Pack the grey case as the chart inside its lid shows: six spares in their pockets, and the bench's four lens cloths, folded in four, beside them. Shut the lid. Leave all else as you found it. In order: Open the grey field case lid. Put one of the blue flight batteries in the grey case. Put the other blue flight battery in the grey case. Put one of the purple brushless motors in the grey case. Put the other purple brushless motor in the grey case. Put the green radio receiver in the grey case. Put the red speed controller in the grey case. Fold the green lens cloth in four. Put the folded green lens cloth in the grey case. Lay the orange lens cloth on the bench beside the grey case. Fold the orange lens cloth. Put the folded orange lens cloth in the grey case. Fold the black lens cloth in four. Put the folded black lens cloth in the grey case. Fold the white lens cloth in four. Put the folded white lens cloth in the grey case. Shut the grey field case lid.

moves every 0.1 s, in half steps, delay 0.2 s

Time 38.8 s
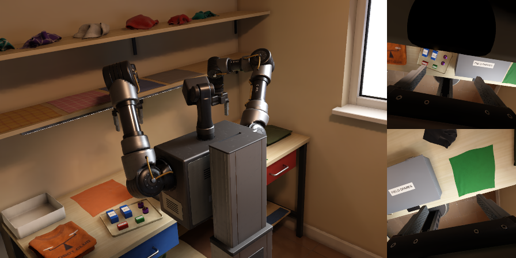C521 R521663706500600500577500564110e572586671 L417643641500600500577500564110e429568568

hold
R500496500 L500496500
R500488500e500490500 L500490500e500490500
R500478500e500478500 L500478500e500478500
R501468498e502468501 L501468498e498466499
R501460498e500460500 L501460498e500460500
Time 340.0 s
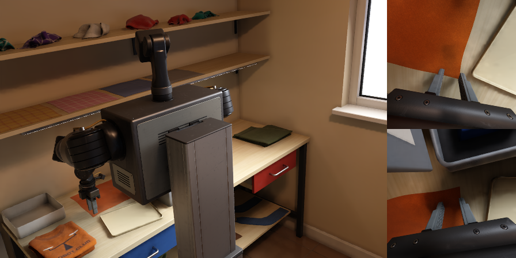C521 R402736650508599507568500427034e445630631 L366736616500600500568500426034e373634564

R500506500 L498504499
R500506500500500500493 L498504499500500500494
R497506501 L497504501
R497506503500500500490 L497504503500498500490
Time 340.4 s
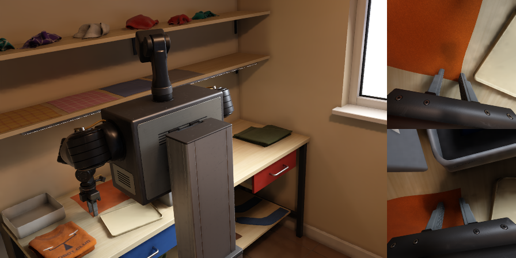C521 R402738651508599507568500427034e444633629 L366738616500600500568500426034e376636565

R496506505 L496504505
R496504505500500500493 L496504505500500500494
R495504507 L495504507
R497506507500500500495 L493504506500500500495
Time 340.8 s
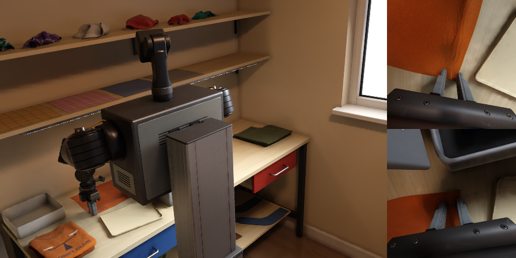C521 R402738651508599507568500427024e444634628 L365738616500600500568500427024e377636565

R497504507 L494504504
R498504506502500501496 L494504504500500500496
R495504507 L494504504
R495504507500500500495 L496504505499500502495
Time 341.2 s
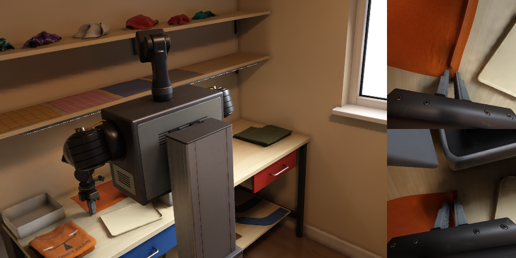C521 R401738652507599507568500427013e443635626 L364738617500600500568500427013e380637566

L496504505
R498504504 L497504503500500500500
hold
hold
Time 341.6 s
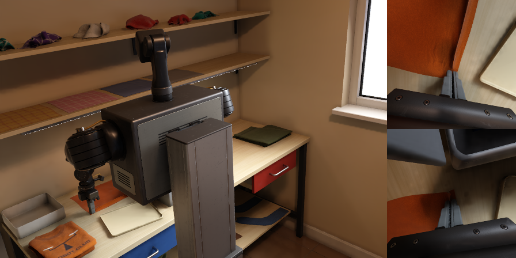C521 R400738653507600507568500427002e442636624 L363738618499600500568501427002e384638568

hold
R510492491 L506494485498500499500
R517476481 L513476479
R516462477 L513460479e405454468
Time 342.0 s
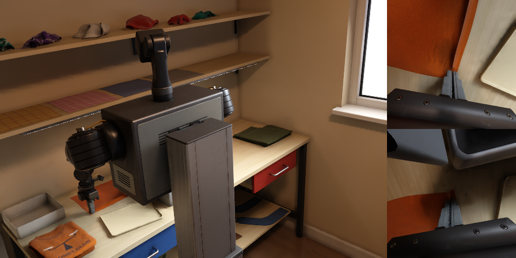C521 R400738653507600507568500427002e442636624 L363738618500600500568500427002e384639568

R521456470499502497500e533462551 L518452473
R531446459 L531444459
R538440451 L538438451
R543440449 L540438447
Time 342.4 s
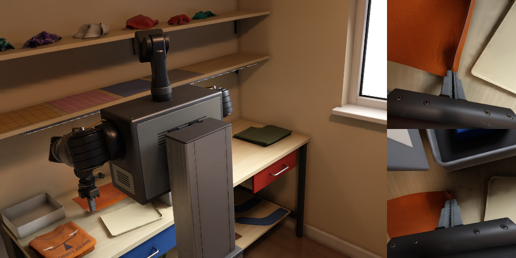C521 R403732648507599507568500427002e448628636 L366732614500600500568500427002e367631562

R545442445 L543442445
R545444445 L545446445
R545444445e522462525 L545444445e468460482
R545444445e512446518 L545440445e475442492
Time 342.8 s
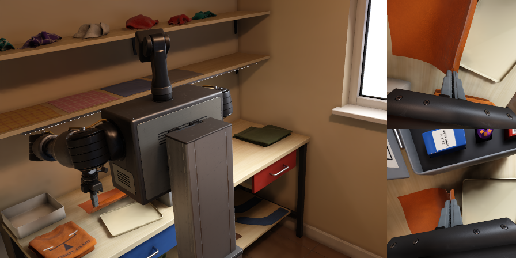C521 R412720638507599507568500426002e456619647 L375720604500600500568500427002e354624553

R544442447e502436512 L543440445e482434497
R544440447e498432506 L542440446e488430502
R538450457e493438501 L535450454e496440505
R524472475 L520472474e500466504
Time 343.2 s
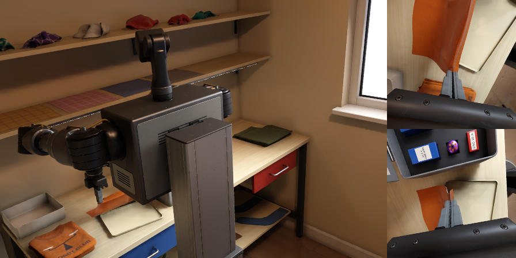C521 R421708627507599507568500427002e459609651 L384708593500600500568500427002e348614551

Le501488503
L500500500
hold
hold
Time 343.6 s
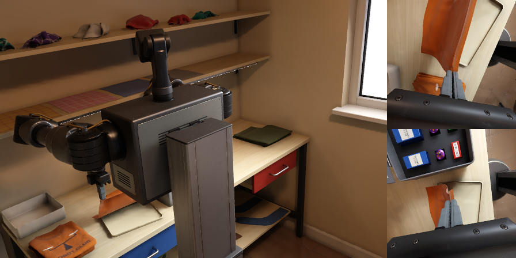C521 R426701621508599507568500426002e459601651 L389701586500600500568500427002e348606551

hold
R501498498 L499498497
R500490500e500488500 L498490499e501490498
R500474500e500472500 L499476502e502476501
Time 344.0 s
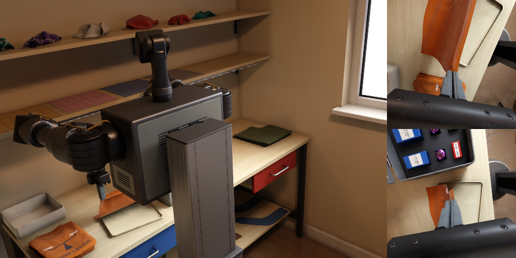C521 R426701621508599507568500426002e459601651 L389701587500600500568500427002e348606551

R502460501e500456500 L500460500e502458501
R503450499e500450500 L502448496e500450500
R500440500e502442501 L501438498e500442500
R500440500e502444501 L500442500e500444500
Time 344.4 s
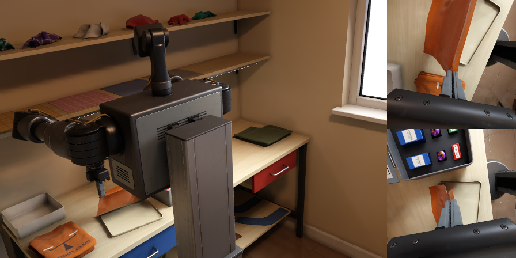C521 R426696621508599507568499426002e458596651 L389696587500600500568499427002e348601551

R500448500e500450500 L500450500e500452500
R502456501e500454500 L500456500e500456500
R502462501e500462500 L500462500e500462500
R500472500e498470499 L500472500e502468501
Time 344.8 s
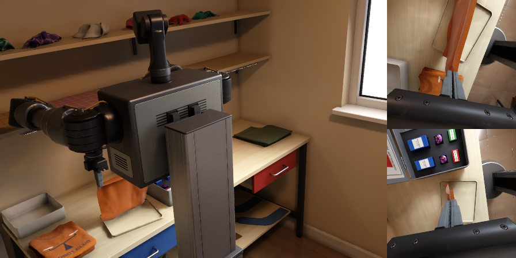C521 R426684621508599507568500426002e459584651 L389684586500600500568500427002e347589551

hold
hold
hold
hold
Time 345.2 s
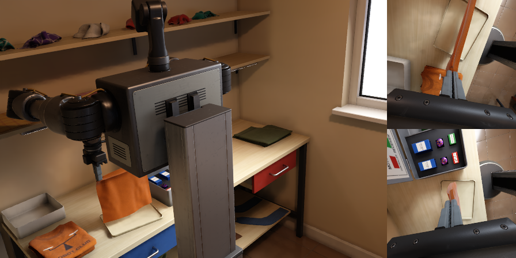C521 R426679621508599507568499426002e458578651 L389678587500600500568500427002e348583551

hold
hold
R524496473 L523496473
R545494445500498500500 L543494445
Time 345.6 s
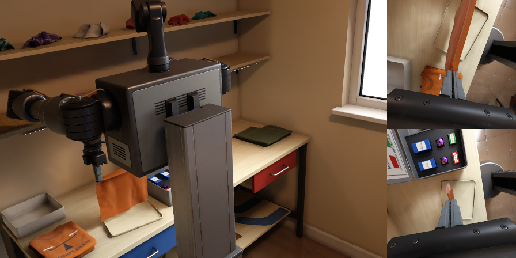C521 R426679621508599507568499426002e458578651 L389679587500600500568500427002e348583551

R556492430 L555492432e506498507
R556490430e477490484 L556490430e519476521
R557492433e467478475 L556492430e524482525
R557492433e461486468 L555494432500500500500e528494527
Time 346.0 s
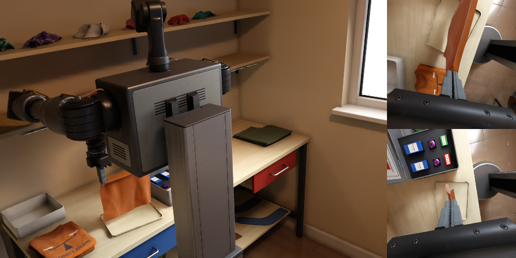C521 R433678612508599507568500427002e458579650 L396678578500600500568500427002e348584551

R556494430 L555494432
R551494437 L549492436e542496535
R534496460 L532496459e530494526
L513498486e515494511
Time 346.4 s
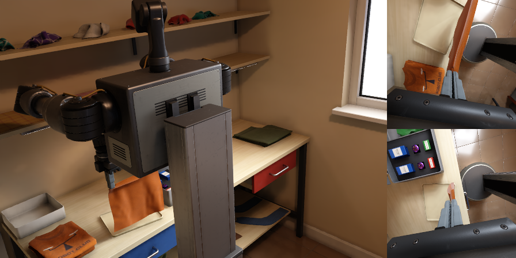C521 R445676598507599507568500427002e450577644 L408676564500600501568501427002e354581557

hold
L497502501
hold
hold
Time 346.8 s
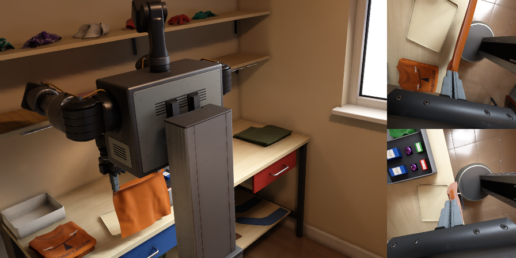C521 R449676593508599507568500427002e447578641 L412676559500600500568500427002e358580561

hold
hold
hold
hold
